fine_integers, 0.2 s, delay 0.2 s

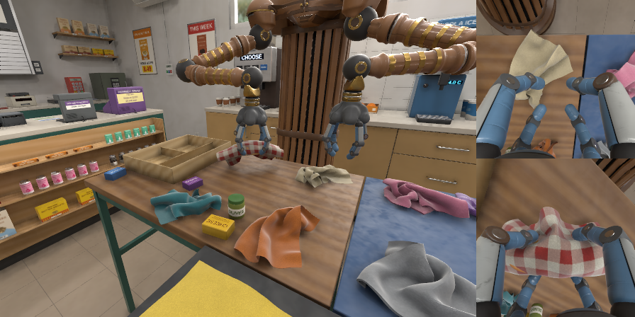R 497 -48 104, 0 -1 -100, 14 99 -1, 90, tips 0 -55 179, 56 -3 179, -3 55 179, -57 3 179. L 421 296 129, 0 0 -100, -71 71 0, 60, tips 0 40 179, 40 0 179, 0 -39 179, -40 0 179. Base. Camera 1256 401 391, -77 -53 -36, -56 83 -2
49651,-4839,10382,2274,31332,-87,9026,0,-5521,17896,5619,-313,17904,-284,5464,17868,-5710,347,17860,42058,29644,12857,11983,-28980,25,5973,0,4002,17900,3986,4,17884,0,-3931,17894,-3982,23,17939,0,0,0

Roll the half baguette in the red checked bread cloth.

49834,-4874,10429,-1782,31332,2,7481,0,-4834,17750,4675,1,17734,23,4480,17661,-4795,22,17728,42057,29647,12851,11985,-28982,13,5938,0,3938,17898,4000,4,17879,0,-3903,17890,-3912,23,17929,-5,19,1
